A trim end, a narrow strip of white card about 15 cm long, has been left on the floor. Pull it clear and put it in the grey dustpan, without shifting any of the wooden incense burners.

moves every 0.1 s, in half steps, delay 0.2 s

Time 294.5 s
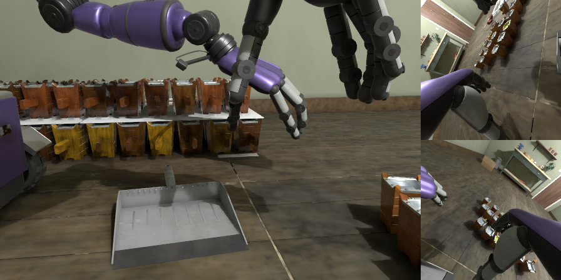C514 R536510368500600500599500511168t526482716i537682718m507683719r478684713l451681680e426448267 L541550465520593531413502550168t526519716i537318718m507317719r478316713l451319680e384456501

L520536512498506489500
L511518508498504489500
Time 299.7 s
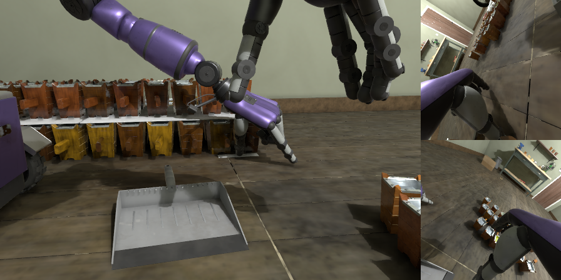C514 R536510368500600500599500511168t526482716i537682718m507683719r478684713l451681680e426448267 L547577491527591530417506556123t523521715i526320718m511424630r482430616l463432605e399446502

L500500429t506496502
L504500421t507495502
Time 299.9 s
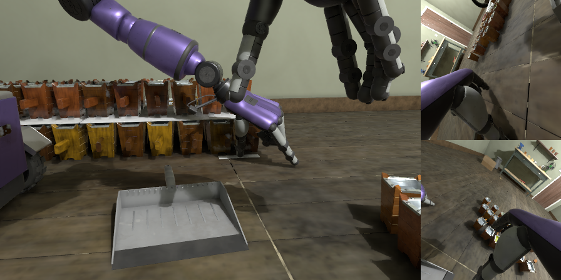C514 R536510368500600500599500511168t526482716i537682718m507683719r478684713l451681680e426448267 L547577487527592530417506556122t523521715i526320718m511424630r482430616l463432605e399447500

L505500415
L505500413t508495502
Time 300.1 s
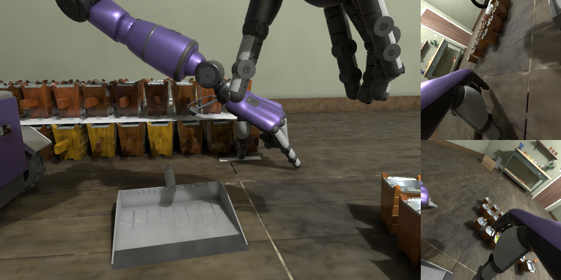C514 R536510368500600500599500511168t526482716i537682718m507683719r478684713l451681680e426448267 L548577480527592530417506556122t523521715i526320718m511424630r482430616l463432605e399448496

L504500411
L503502413t507495502
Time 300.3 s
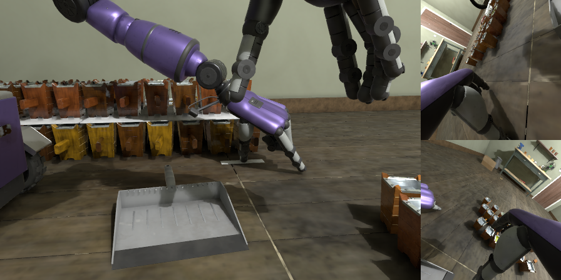C514 R536510368500600500599500511168t526482716i537682718m507683719r478684713l451681680e426448267 L549577472526592530417505556121t524520716i526320718m511424630r482430616l463432605e400450491

L504502419t507495502
L505500427
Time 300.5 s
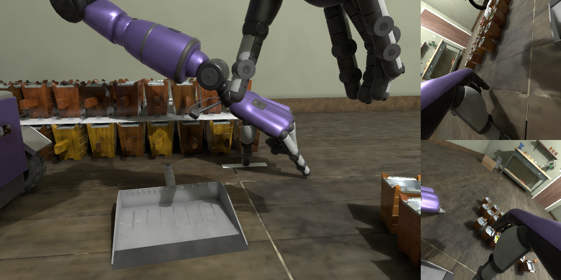C514 R536510368500600500599500511168t526482716i537682718m507683719r478684713l451681680e426448267 L550577464526592530417505556121t525519716i526320718m511424630r482430616l463432605e400451485

L502500439t508494502
L501500447
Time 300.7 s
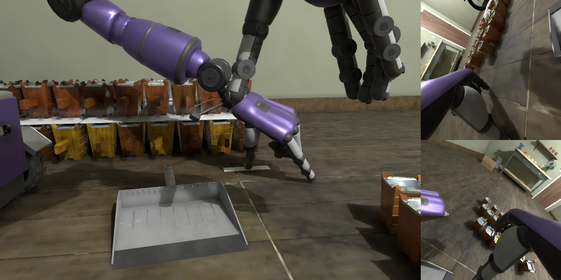C514 R536510368500600500599500511168t526482716i537682718m507683719r478684713l451681680e426448267 L551577456526592531417504556121t525520716i526320718m511424630r482430616l463432605e402451479

L498502461
L497498473t507496502
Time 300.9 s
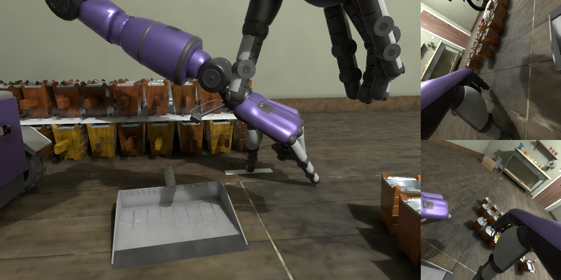C514 R536510368500600500599500511168t526482716i537682718m507683719r478684713l451681680e426448267 L551577450526592531417504556120t526519716i526320718m511424630r482430616l463432605e403451474

L495484485497498495500
L493470494497496495500
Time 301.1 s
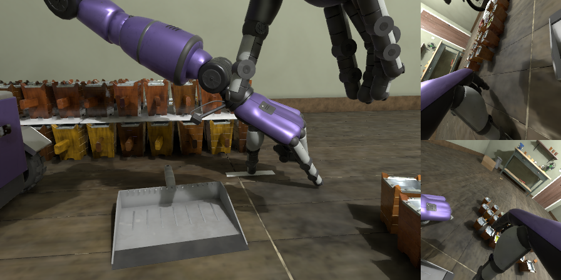C514 R536510368500600500599500511168t526482716i537682718m507683719r478684713l451681680e426448267 L552577447526591531417504556120t527518716i526320718m511424630r482430616l463432605e403451471

L488464508492490498500t500499500
L479470514487482502500t495503499
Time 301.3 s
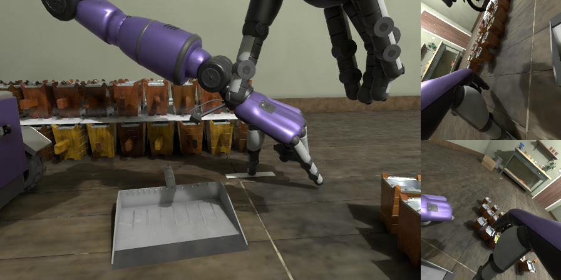C514 R536510368500600500599500511168t526482716i537682718m507683719r478684713l451681680e426448267 L551575446526591531417505555117t533515718i526320718m511424630r482430616l463432605e402452471

L471484523483474505500t494504498
L464496527482470507500t495504499
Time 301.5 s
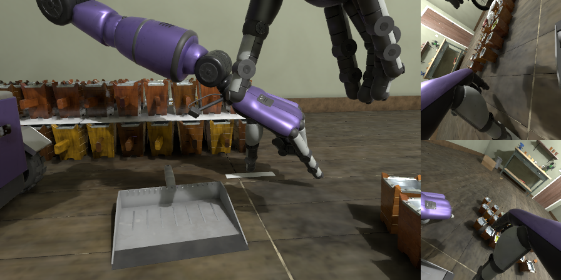C514 R536510368500600500599500511168t526482716i537682718m507683719r478684713l451681680e426448267 L550571447525592529414507551116t532514718i526320718m511424630r482430616l463432605e398455473

L463500529482468507500
L464500527484468507500
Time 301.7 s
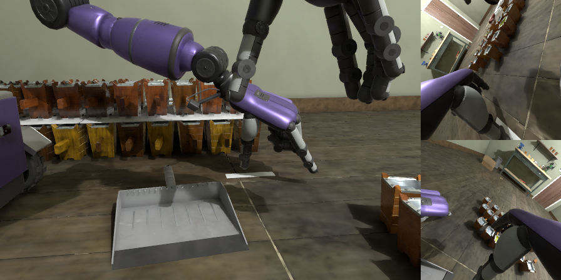C514 R536510368500600500599500511168t526482716i537682718m507683719r478684713l451681680e426448267 L546570449520595525410508542119t528517716i526320718m511424630r482430616l463432605e393458474

L466500528484468509500
L463500529484468509500
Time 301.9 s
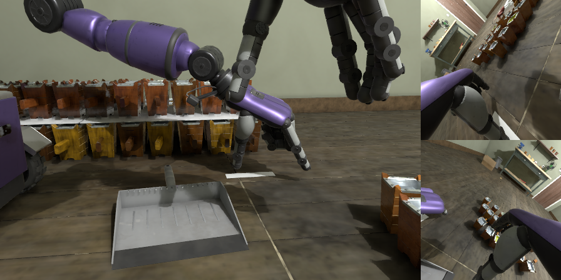C514 R536510368500600500599500511168t526482716i537682718m507683719r478684713l451681680e426448267 L542570452515597519405509530121t527519716i526320718m511424630r482430616l463432605e389461475

L463500531484468509500
L463502529486470509500
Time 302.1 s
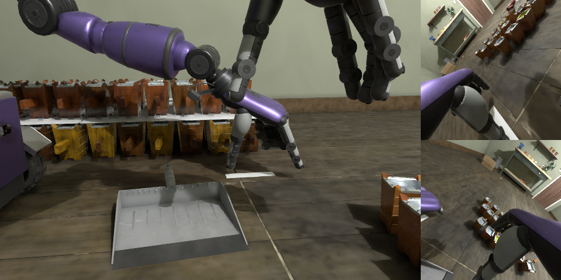C514 R536510368500600500599500511168t526482716i537682718m507683719r478684713l451681680e426448267 L539571455510598514402508518121t526519716i526320718m511424630r482430616l463432605e385463474

L468500526488474508500
L473500521491478506500e499500494
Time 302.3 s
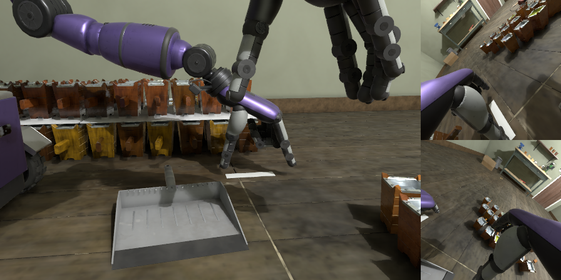C514 R536510368500600500599500511168t526482716i537682718m507683719r478684713l451681680e426448267 L534571457506600507400506506121t526519716i526320718m511424630r482430616l463432605e381465473

L481500514493484507500e507496504
L488500510497490505500e515494507
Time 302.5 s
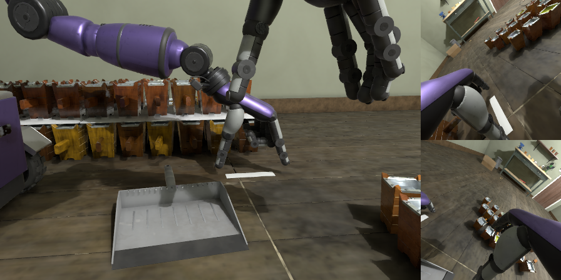C514 R536510368500600500599500511168t526482716i537682718m507683719r478684713l451681680e426448267 L531571460504600503400504497121t526519716i526320718m511424630r482430616l463432605e378466473

Le518492504
L498496502
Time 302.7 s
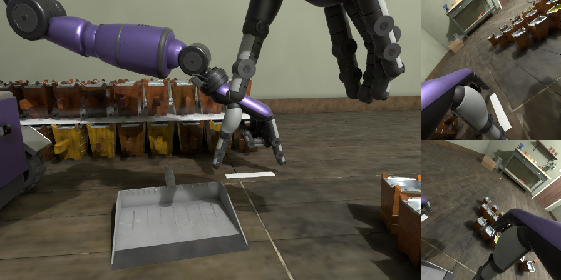C514 R536510368500600500599500511168t526482716i537682718m507683719r478684713l451681680e426448267 L529571461502600500400502491121t526519716i526320718m511424630r482430616l463432605e377467473

hold
hold
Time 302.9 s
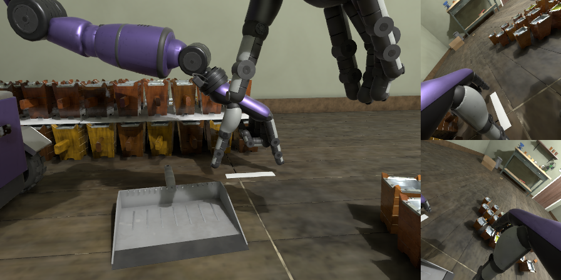C514 R536510368500600500599500511168t526482716i537682718m507683719r478684713l451681680e426448267 L529571461501600500401501490121t526519716i526320718m511424630r482430616l463432605e376467474

hold
hold
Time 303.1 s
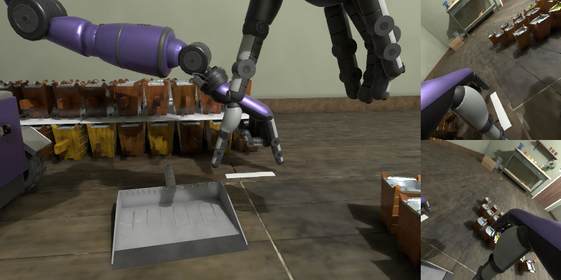C514 R536510368500600500599500511168t526482716i537682718m507683719r478684713l451681680e426448267 L528571461501600500400501490121t526519716i526320718m511424630r482430616l463432605e377467474

hold
hold
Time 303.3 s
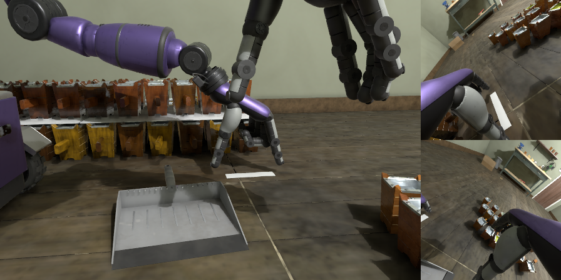C514 R536510368500600500599500511168t526482716i537682718m507683719r478684713l451681680e426448267 L528571461501600500400501490121t526519716i526320718m511424630r482430616l463432605e377467474

hold
hold
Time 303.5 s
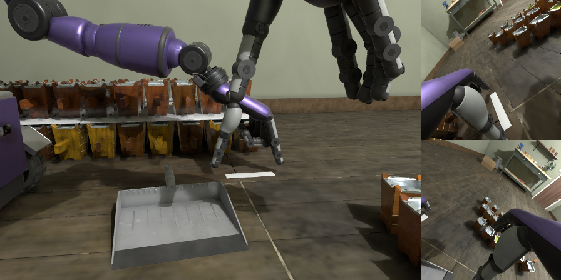C514 R536510368500600500599500511168t526482716i537682718m507683719r478684713l451681680e426448267 L528571461501600500400501490121t526519716i526320718m511424630r482430616l463432605e377467474

hold
hold
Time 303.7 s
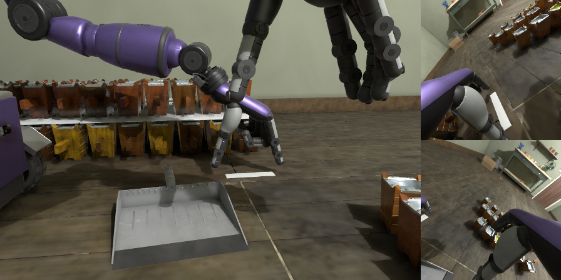C514 R536510368500600500599500511168t526482716i537682718m507683719r478684713l451681680e426448267 L528571461501600500400501490121t526519716i526320718m511424630r482430616l463432605e377467474

hold
hold
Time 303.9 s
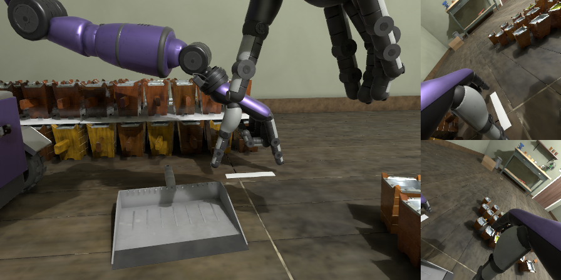C514 R536510368500600500599500511168t526482716i537682718m507683719r478684713l451681680e426448267 L528571461501600500400501490121t526519716i526320718m511424630r482430616l463432605e377467474

hold
hold
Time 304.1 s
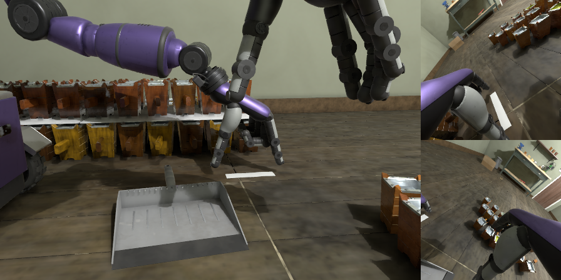C514 R536510368500600500599500511168t526482716i537682718m507683719r478684713l451681680e426448267 L528571461501600500400501490121t526519716i526320718m511424630r482430616l463432605e377467474

hold
hold
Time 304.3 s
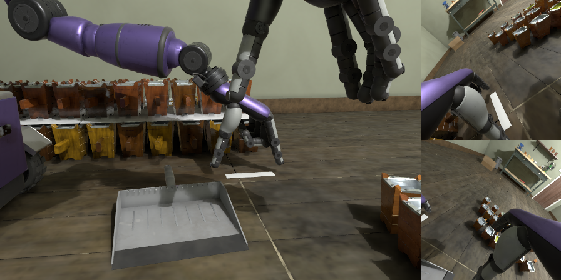C514 R536510368500600500599500511168t526482716i537682718m507683719r478684713l451681680e426448267 L528571461501600500400501490121t526519716i526320718m511424630r482430616l463432605e377467474

hold
hold
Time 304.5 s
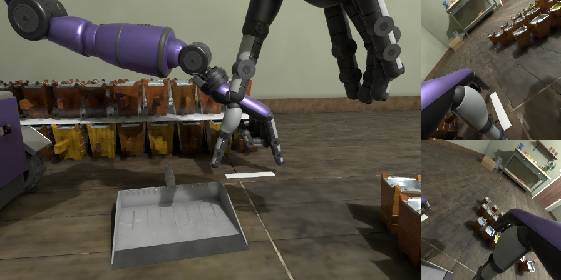C514 R536510368500600500599500511168t526482716i537682718m507683719r478684713l451681680e426448267 L528571461501600500400501490121t526519716i526320718m511424630r482430616l463432605e377467474

hold
hold
